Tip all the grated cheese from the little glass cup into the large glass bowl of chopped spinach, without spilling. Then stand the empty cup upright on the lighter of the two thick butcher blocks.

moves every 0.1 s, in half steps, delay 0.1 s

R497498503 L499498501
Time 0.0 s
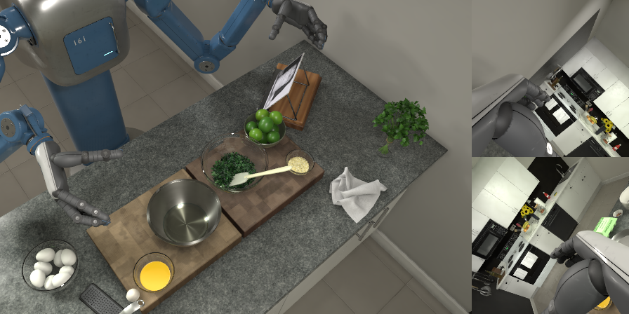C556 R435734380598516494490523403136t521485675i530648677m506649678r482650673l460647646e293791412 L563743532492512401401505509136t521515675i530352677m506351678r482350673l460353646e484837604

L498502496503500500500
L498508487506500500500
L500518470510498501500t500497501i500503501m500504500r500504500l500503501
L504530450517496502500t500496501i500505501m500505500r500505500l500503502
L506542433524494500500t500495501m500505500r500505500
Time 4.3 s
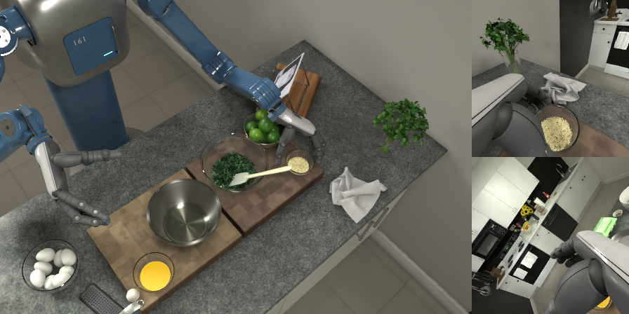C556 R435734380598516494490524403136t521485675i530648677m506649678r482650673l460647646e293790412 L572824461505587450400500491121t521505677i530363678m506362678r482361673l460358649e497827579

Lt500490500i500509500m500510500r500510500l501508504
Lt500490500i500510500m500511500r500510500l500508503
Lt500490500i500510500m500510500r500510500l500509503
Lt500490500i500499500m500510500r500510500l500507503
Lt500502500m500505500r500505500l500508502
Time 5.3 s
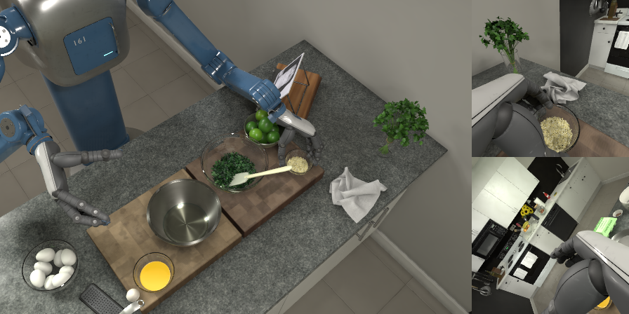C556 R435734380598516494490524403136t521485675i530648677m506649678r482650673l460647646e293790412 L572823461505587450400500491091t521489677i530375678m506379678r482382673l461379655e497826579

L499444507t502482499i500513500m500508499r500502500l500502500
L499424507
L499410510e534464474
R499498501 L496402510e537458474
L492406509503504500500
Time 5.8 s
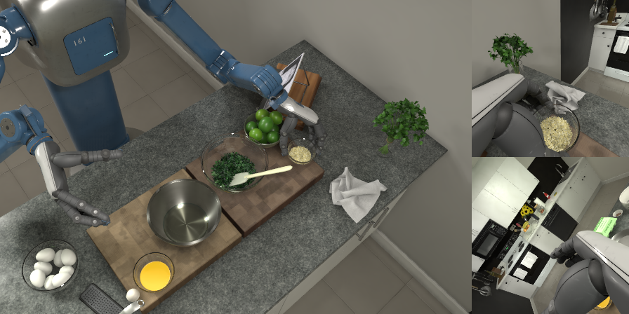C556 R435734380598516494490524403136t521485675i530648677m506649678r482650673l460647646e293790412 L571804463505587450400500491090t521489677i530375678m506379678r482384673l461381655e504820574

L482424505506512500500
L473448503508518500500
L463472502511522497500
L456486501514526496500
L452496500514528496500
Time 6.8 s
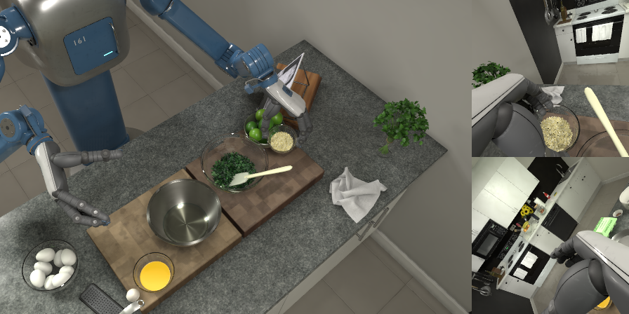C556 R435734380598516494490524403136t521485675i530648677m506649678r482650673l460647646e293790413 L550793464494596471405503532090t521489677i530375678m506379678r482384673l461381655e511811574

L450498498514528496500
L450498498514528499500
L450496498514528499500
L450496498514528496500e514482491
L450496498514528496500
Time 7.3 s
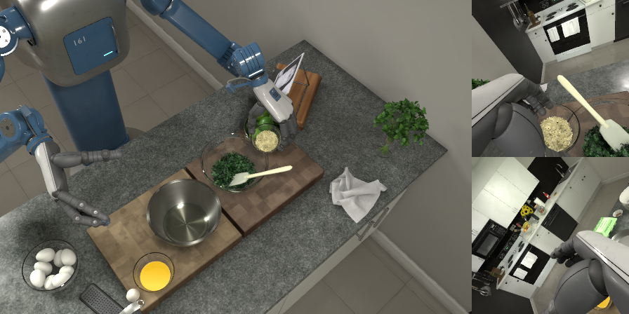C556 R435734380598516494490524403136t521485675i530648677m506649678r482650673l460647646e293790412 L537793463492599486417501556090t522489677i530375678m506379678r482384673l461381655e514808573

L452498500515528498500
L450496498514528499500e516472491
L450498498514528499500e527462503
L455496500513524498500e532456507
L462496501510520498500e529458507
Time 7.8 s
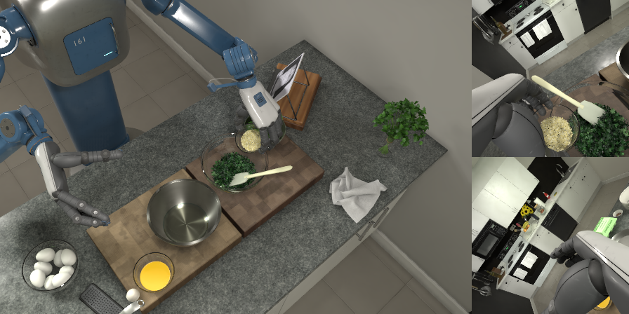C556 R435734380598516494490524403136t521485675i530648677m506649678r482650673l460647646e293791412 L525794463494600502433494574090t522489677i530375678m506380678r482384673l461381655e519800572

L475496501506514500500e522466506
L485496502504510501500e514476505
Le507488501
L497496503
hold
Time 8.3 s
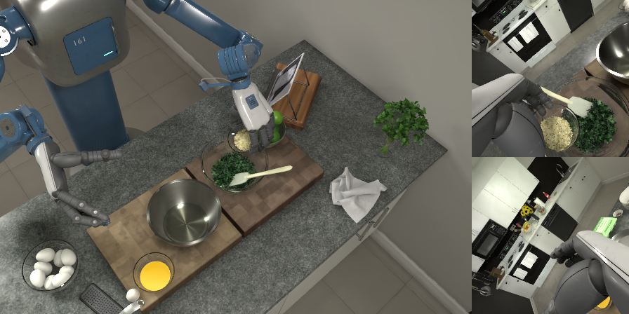C556 R435734380598516494490524403136t521485675i530648677m506649678r482650673l460647646e293790412 L521794464494600507439491579090t522489677i530375678m506380678r482384673l461381655e523794574

hold
hold
hold
L499496501501502499500e507488501
L500496500503506494500e514476502
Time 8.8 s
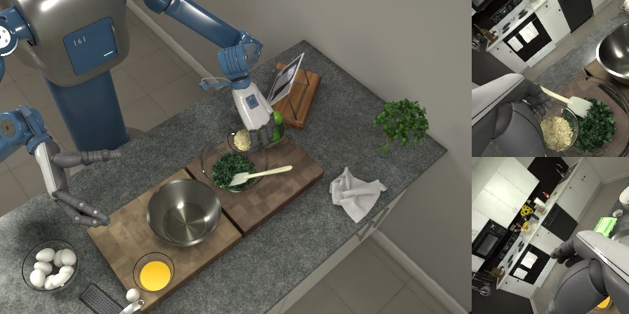C556 R435734380598516494490524403136t521485675i530648677m506649678r482650673l460647646e293790412 L521794464494600507440491579090t522489677i530375678m506380678r482384673l461381655e524793574

L500496500507512490500e520464502
L499498499511518485500
L497498497513522482500
L496498496516524479500
L496498496516526476500
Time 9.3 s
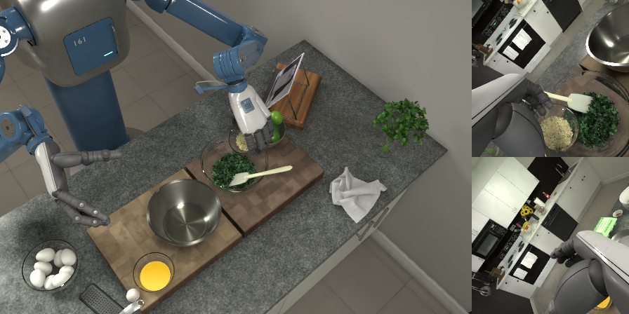C556 R435734380598516494490524403136t521485675i530648677m506649678r482650673l460647646e293791412 L521794463508598516451490586090t522489677i530375678m506380678r482384673l461381655e527787574

L494498497516526476500
L494498497514524475500
L491498498513522474500
L490498496511520472500
L487500496511520472500
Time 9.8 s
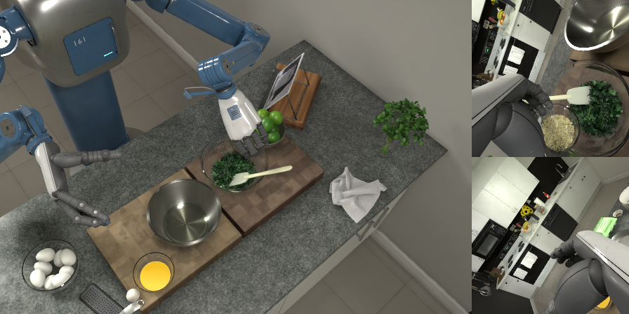C556 R435734380598516494490524403136t521485675i530648677m506649678r482650673l460647646e293791412 L521794462538589525469487594090t522489677i530375678m506380678r482384673l461381655e529780568

L487500496510520471500i498513500m501507499
L487500496510520471500
L487500496510520471500
L487498496510518471500
L484500499507518471500e502484491
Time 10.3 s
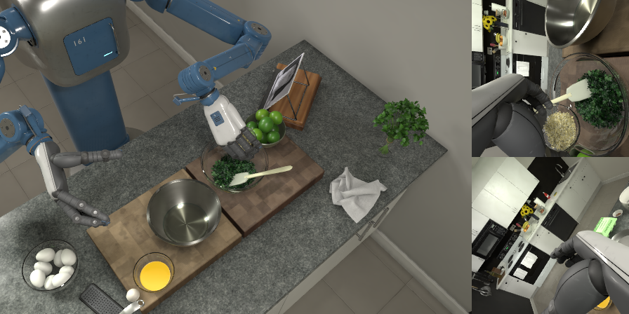C556 R435734380598516494490524403136t521485675i530648677m506649678r482650673l460647646e293791412 L519794460564573523483484597090t522489677i529375678m506380678r482384673l461381655e529777565

L486500501504518471500
L485498502503518473500
L483500504504516474500
L483498504503516473500
L485500505503516473500
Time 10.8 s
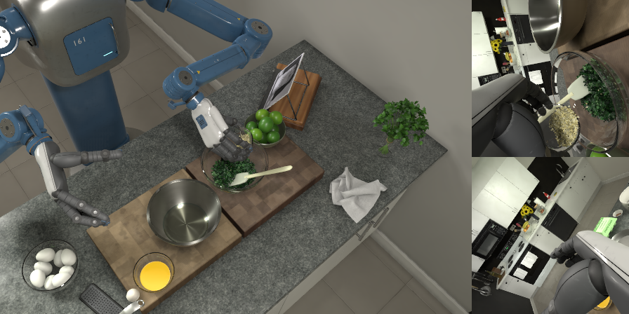C556 R435734380598516494490524403136t521485675i530648677m506649678r482650673l460647646e293791412 L516793459584553514494484599090t522489677i529375678m506380678r482384673l461381655e530774566

L486500504501516474500t499482499
L486500504501516474500
L486500506500516473500e499510513
L486500509500516473500e498514517
L486502509497516473500e503508521
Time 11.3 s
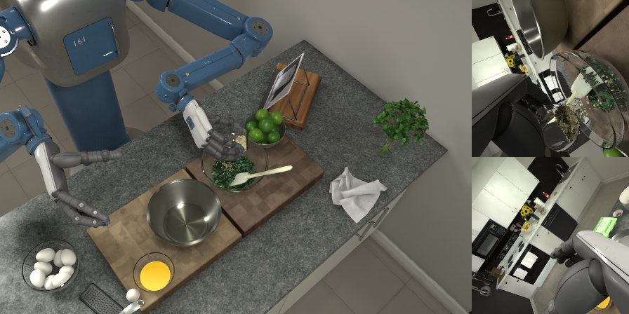C556 R435734379598516494490524403136t521485675i530648677m506649678r482650673l460647646e293790412 L513792459595531500505484599090t522489677i529375678m506379678r482384673l461381655e530776569

L489500509496516472500
L489502512496516472500
L488502511496516475500
L489502512496516475500
L491502510494516473500
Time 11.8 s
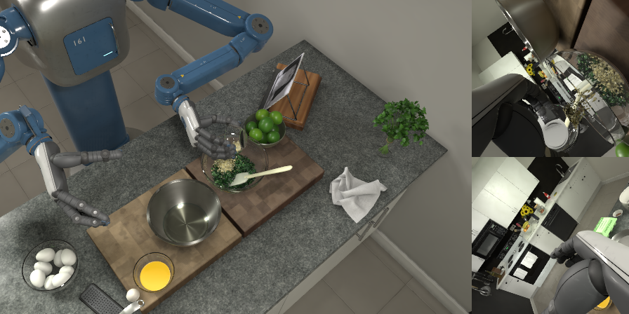C556 R435734380598516494490524403136t521485675i530648677m506649678r482650673l460647646e293791412 L510792460599507485516486598090t522489677i529375678m506379678r482384673l461381655e532776576

L491502510494516476500
L492502509497512479500
L496498507498508485500
L497500506498506490500
hold
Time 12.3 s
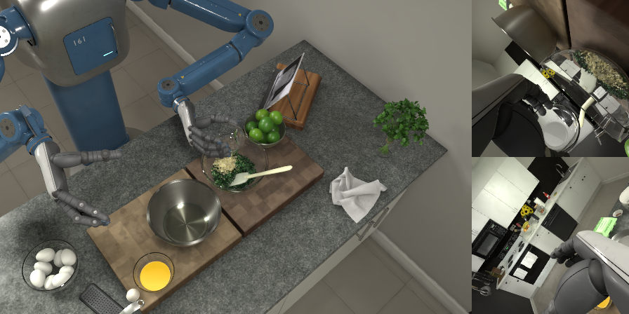C556 R435734380598516494490524403136t521485675i530648677m506649678r482650673l460647646e293791412 L508791461596490475524486596090t522489677i529375678m506380678r482384673l461381655e532777583

hold
hold
hold
hold
hold
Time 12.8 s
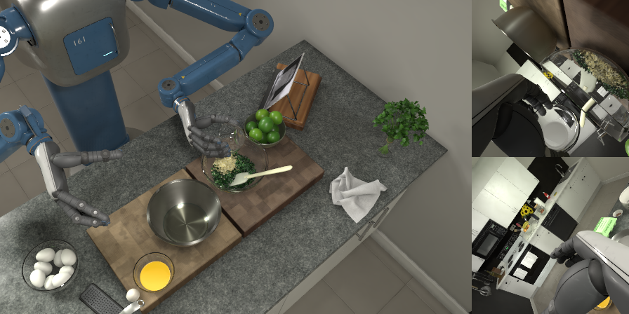C556 R435734380598516494490524403136t521485675i530648677m506649678r482650673l460647646e293791412 L508791461596490474524486596090t522489677i529375678m506380678r482384673l461381655e532777583

hold
hold
hold
hold
hold
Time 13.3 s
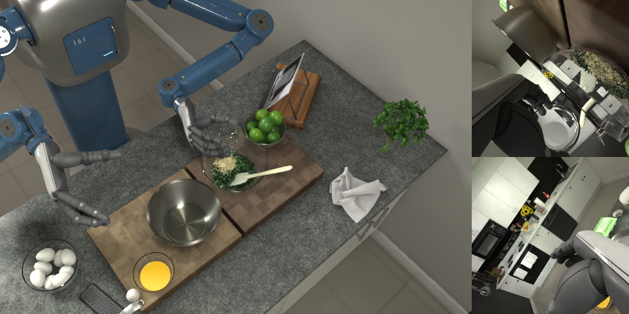C556 R435734380598516494490524403136t521485675i530648677m506649678r482650673l460647646e293791412 L508791461596490474524486596090t522489677i529375678m506380678r482384673l461381655e532777583

hold
hold
R496496502 L501494501500498503500
R491494498 L503492500502494507500
R484492491 L505486497504490514500
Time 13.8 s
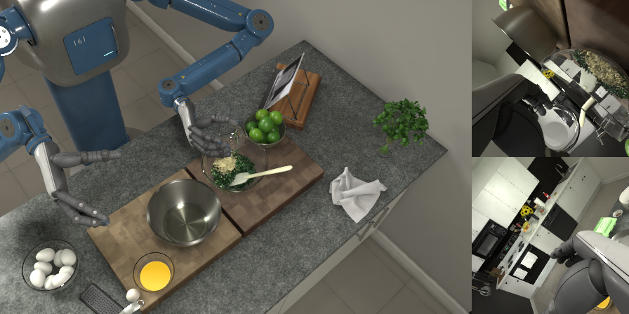C556 R434734379598516494490524403136t521485675i530648677m506649678r482650673l460647646e292790412 L509791461597492476523486596090t522489677i529375678m506380678r482384673l461381655e532776582

R478490486 L507482495504486522500
R469488480 L510478495504482528500e498488460
R463486478 L511478494506480532500e496486453
R459484474 L511476494505480534500e496488456
R456484471 L508478491505480534500
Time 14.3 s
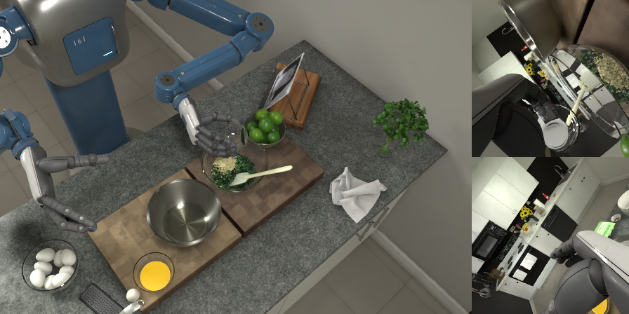C556 R426731373598516494490524403136t521484675i530648677m506649678r482650673l460647646e283786414 L512788460598517492511485598090t522489677i529375678m506380678r482384673l461381655e532774572

R453482469 L499480486505480534500
R451482467 L488484481503480535500
R450482466 L470488473499480534500
R449480465 L457492467498480533500
R449482465 L448494462498482533500
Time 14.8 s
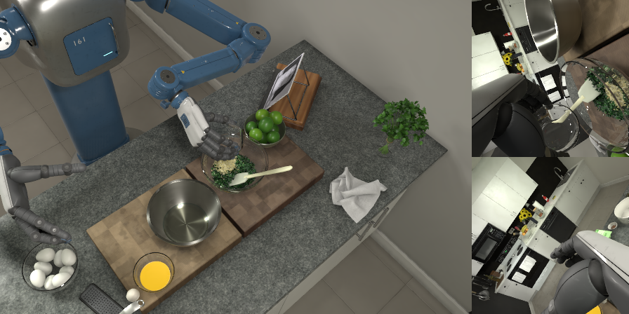C556 R414727363599516494490524403136t521484675i530648677m506649678r482650673l460647646e270780417 L506787454588547510498483599090t522489677i529375678m506380678r482384673l461381655e526776555

R449482467 L447494460496482534500e459514420
R453482469 L447496463495480533500
R456482471 L449496465493480532500e459506431
R459484474e481492510 L449496465492480530500e476474440
R463484478 L451494464490478529500e489450450
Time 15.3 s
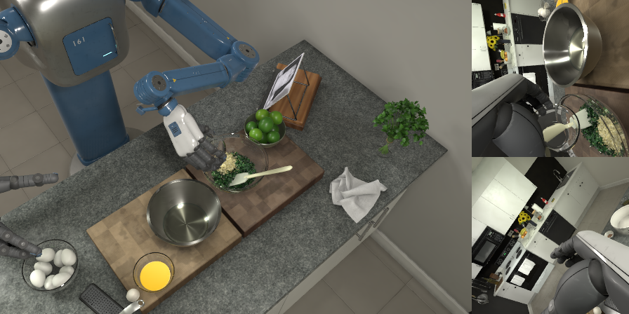C556 R401724354599516494491524403136t521484675i530648677m506649678r482650673l460647646e261774421 L491787444566572522484484597090t521489677i529375678m506380678r482384673l461381655e517776536

R469488480 L451496464490476529500e489454455
R475490486 L450496466489476530500e482468457
R481492491 L450496466487476529500e478484462
R490494496 L450496466486476528500e475496465
R496494502 L451498467486476528500e475492465
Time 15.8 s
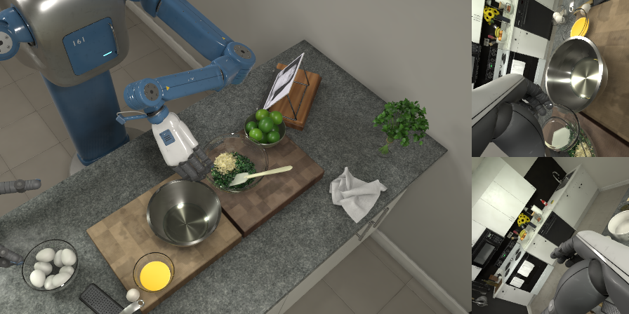C556 R395722349598516494490524403136t521484675i530648677m506649678r482650673l460647646e257772423 L477788434539588527466486593090t521489677i529375678m506379678r482384673l461381655e512769525

L450498469484474526500e483482471
L450494469483474522500e489468474
L450494469481474521500e492462476
R499498504 L452496470480472522500e493466481
L452496470480472522500e495468485
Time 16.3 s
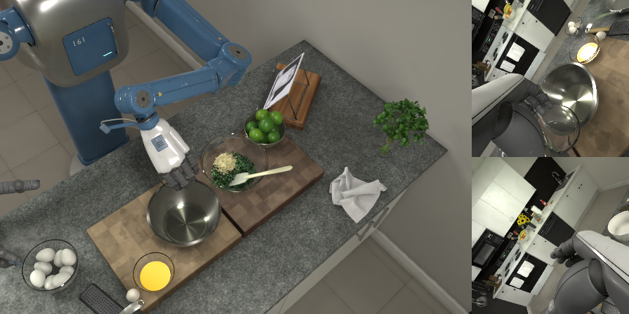C556 R395722349598516494490524403136t521484675i530648677m506649678r482650673l460647646e257772423 L462789424513597520446490584090t521489676i529375678m506379678r482384673l461381655e509761519

L449496470481472521500e493466483
L449496470480472520500e492462482
L449496470478470515500e490460481
L449496470477470514500e486456477
L446496470477470514500e480452471
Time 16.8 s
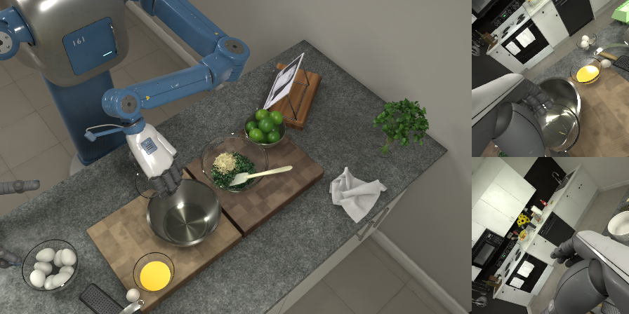C556 R395722349598516494490524403136t521484675i530648677m506649678r482650673l460647646e257772423 L447789415494600503427494568090t521489676i529375678m506379678r482384673l461381655e507750514

L446496470478470513500e479454473
L446498470478470513500e470466468
L445500469479470511500e461470462
L445506469479468508500e455474457
L442506469479468505500e444492452
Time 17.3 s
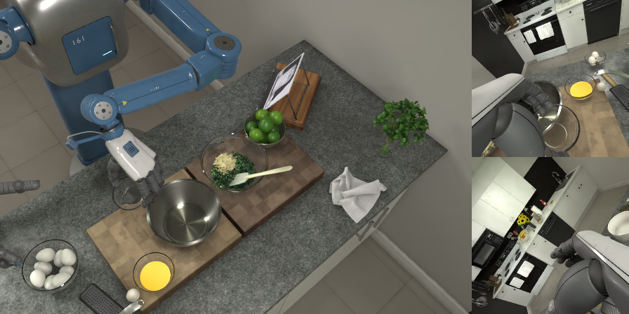C556 R395721349599516494490523403136t521484675i530648677m506649678r482650673l460647646e257772423 L432790404486597481411496546090t521489676i529375678m506379678r482384673l461381655e499740505

L440512471480466504500e433506448
Re501496499 L440508468480466504500e429486447
L445520472482468502500e426494450
L451530477482470502500e433516458
L464550484483476501500
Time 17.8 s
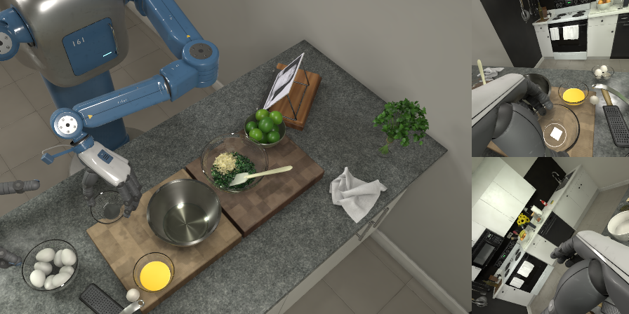C556 R395722349599516494490524403136t521484675i530648677m506649678r482650673l460647646e257772423 L418795395492592461402499517090t521489676i529376678m506380678r482384673l461381655e482741493

L477572490484482499500e459568482
L491586498486488498500e471582493
L497592503487492499500e485574502
L500582506e489578509
L500566506e488578511
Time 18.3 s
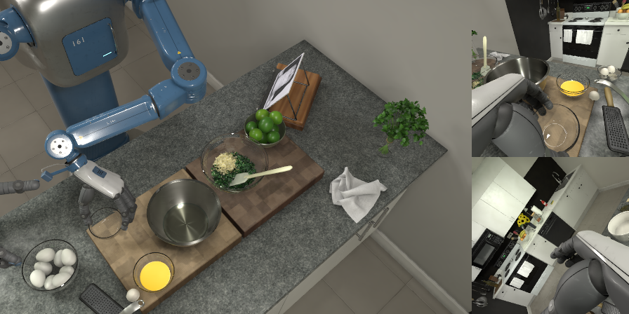C556 R395722349598516494490524403136t521484675i530648677m506649678r482650673l460647646e257772423 L415817392497587450400501507090t521489676i529376678m506379678r482384673l461381655e476759492

L502544504e489560509
L502528504e489542506
L499516504e490532505
L499508504e490530505
Le493518502
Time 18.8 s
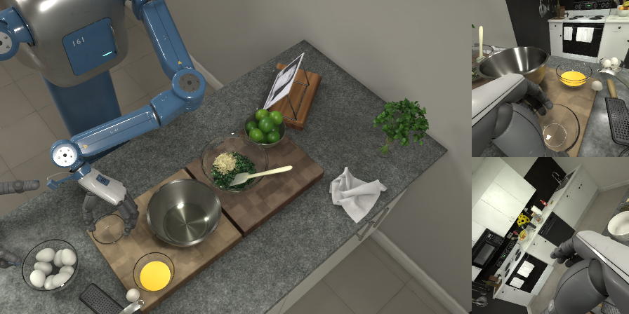C556 R395722349598516494490524403136t521484675i530648677m506649678r482650673l460647646e257772423 L414825393497587451400500507090t521489676i529376678m506379678r482384673l461381655e474771494

hold
hold
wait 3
R500494508
hold
hold
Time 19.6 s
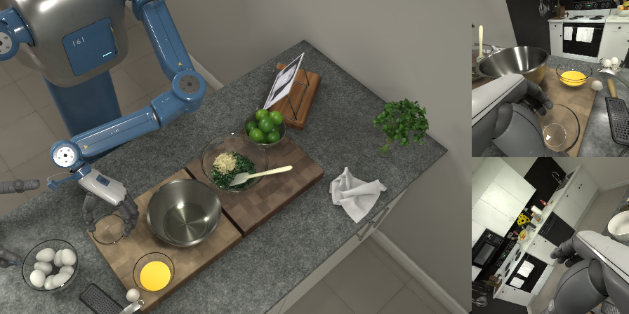C556 R395721350598516494490524403136t521484675i530648677m506649678r482650673l460647646e257771423 L415825393497587451400500507090t521489676i529376678m506380678r482384673l461381655e474771494

hold
hold
L500500503t502482500i500512500m500507499
hold
L500496503
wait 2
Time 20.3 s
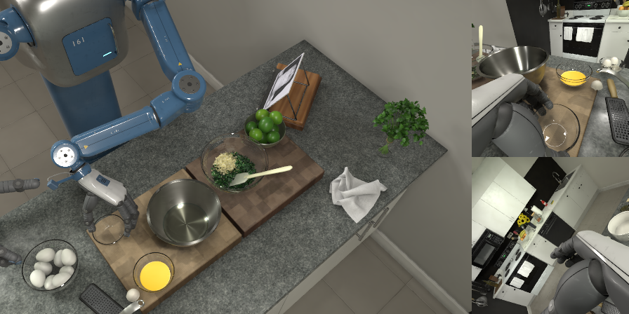C556 R395721350598516494490524403136t521484675i530648677m506649678r482650673l460647646e257771423 L415825392497587451400500507090t522489677i530375678m506380678r482384673l461381655e474771494

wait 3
L502498504
hold
L502502504t501486500i500509500m500505500
Lt500495500i500503500m500502500
Lt499500500i500499500m500499500
L500500503t499501500r500499500l500499500
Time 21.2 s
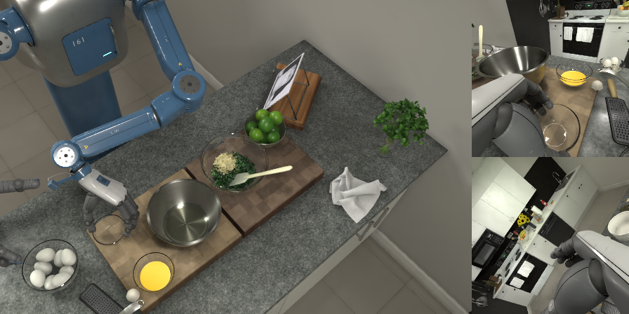C556 R395721350598516494490524403136t521484675i530648677m506649678r482650673l460647646e257771423 L415825393497587450400500507091t522490677i530375678m505379678r482384673l461381655e474772494

Li500499500m500499500r500498500l500498500
Lt500501500m500499500l500498500
Lt500503500i500497500m500497500r500496500l500497500
Lt500507500i500494500m500492500r500491500l500492499
Lt500509500i500491500m500489500r500485500l500487497
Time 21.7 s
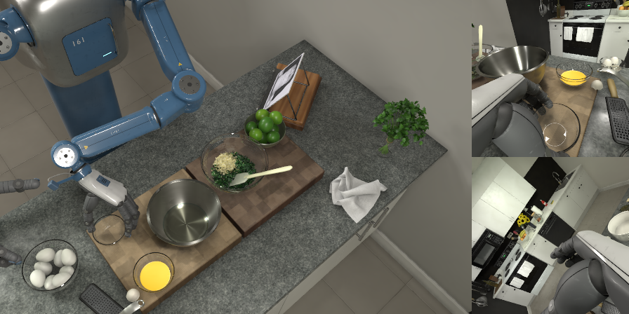C556 R395721350598516494490524403136t521484675i530648677m506649678r482650673l460647646e257771423 L415825393497587451400500507100t522494677i530370678m505375678r482378673l460375655e474772494

Lt500508500i500492500m500490500r500486500l500488496
Lt500505500i500497500
hold
L500496503t500502500i499500500m500498500r500498500l500498499
L500488506t500505500i500496500m500495500r500495500l500496498
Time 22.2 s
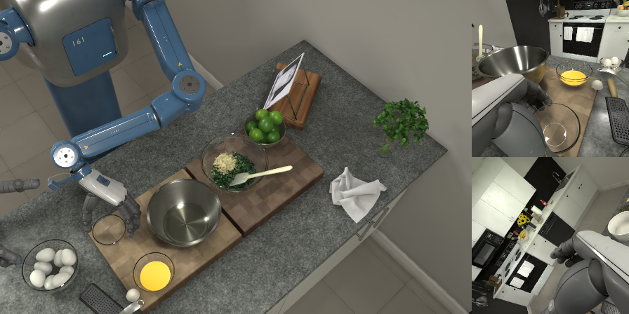C556 R395721350598516494490524403136t521484675i530648677m506649678r482650673l460647646e257771423 L415825392497587450400500507117t521503677i530364678m505365678r482364673l460363651e474772494

L500476508i500496500r500495500
L499458516497500500500
L498442523496502502500t500501500i500499500m500498500r500498500
L496430540493506502500t500504500i500496500m500495500r500495500l500494497e529472507
L495428557490510502500t500505500i500497501m500495500r500495500
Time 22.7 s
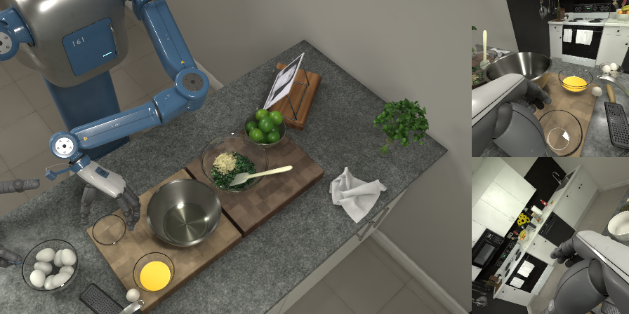C556 R395721349598516494490524403136t521484675i530648677m506649678r482650673l460647646e257772423 L414814397495585448400500509129t521509677i530358678m505358678r482357673l461360650e478768495

L498434577487514502500i500497500
L502444593483518504500
L511460604482524505500e586498563
L517474610481528507500e598498580
L525482613482530508500e600504595
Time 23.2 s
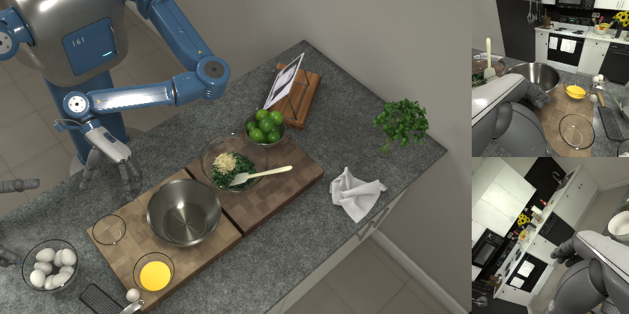C556 R395721350599516494490524403136t521484675i530648677m506649678r482650673l460647646e257771423 L415800420482576437404500527135t521512676i530355678m505355678r482354673l461356647e499765509

L526488615482530508500e599508608
L526490606483528507500e588508611
L521492594486524506500e575504605
L514496569490518505500e553502582
L508496542495512503500
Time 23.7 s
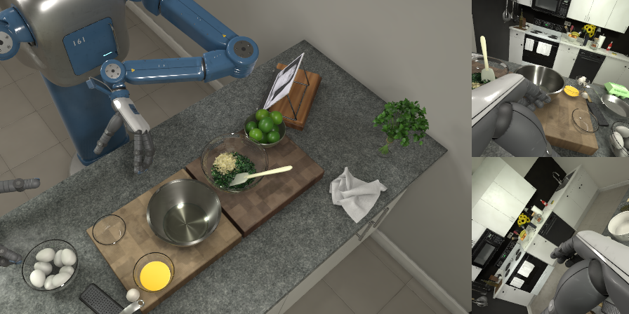C556 R395721350598516494490524403136t521484675i530648677m506649678r482650673l460647646e257772423 L420797445464565433412500547136t521512676i530355678m505355678r482354673l461356647e520767535

L504498520
hold
L500500503
L500498503499500501500
hold
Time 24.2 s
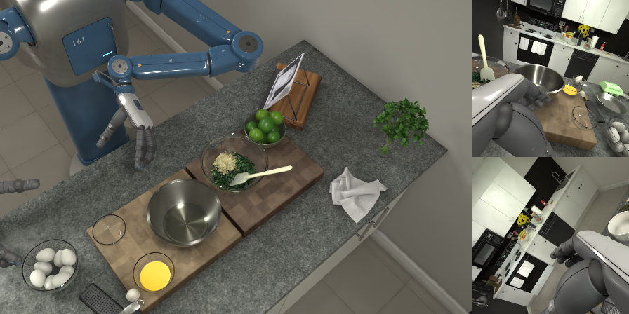C556 R395721349598516494490524403136t521484675i530648677m506649678r482650673l460647646e257772423 L420797447462564433413500549136t521512676i530355678m505355678r482354673l461356647e522767539

hold
hold
hold
hold
hold
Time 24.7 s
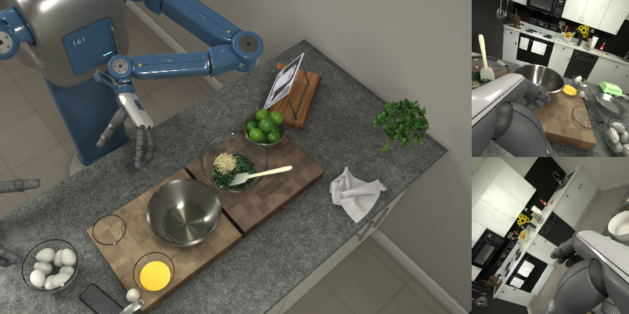C556 R395721350598516494490524403136t521484675i530648677m506649678r482650673l460647646e257772423 L420797447462564433413500549136t521512676i530355678m505355678r482354673l461356647e522767539

hold
hold
hold
hold
hold
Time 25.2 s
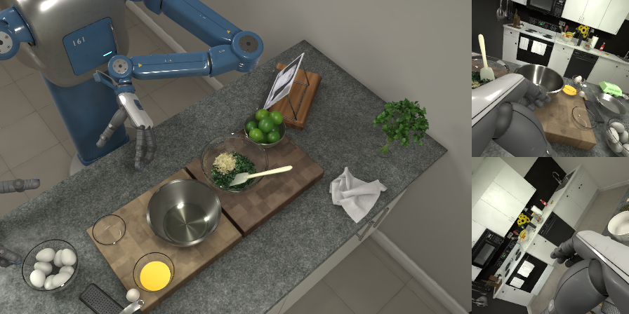C556 R395721350598516494490524403136t521484675i530648677m506649678r482650673l460647646e257772423 L420797447462564433413500549136t521512676i530355678m505355678r482354673l461356647e522767539

done
